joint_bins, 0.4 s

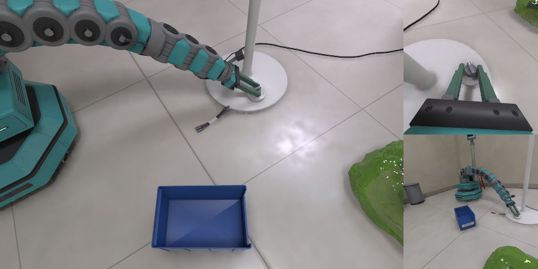R joints -75 31 -4 10 86 -7 110, 298 863 53, 43 67 -61, 84 -54 0, 31. Torso joints 14. Camera 706 447 716, -46 20 -86, 51 86 -8

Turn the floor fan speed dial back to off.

169 127 107 129 86 134 151 1 128
